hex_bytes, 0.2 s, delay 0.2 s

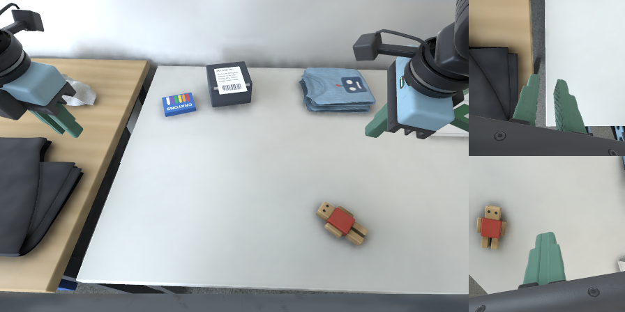R 237 290 263, 0 98 20, 25 -20 95, 0. L -284 289 266, 1 99 11, 96 2 -26, 19. Base. Head 0 54. Camera 1259, 0 81 58, 100 0 0

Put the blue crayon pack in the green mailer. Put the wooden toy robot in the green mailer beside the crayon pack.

800800800800800800FFB800800800800800800D4780B87C800800800
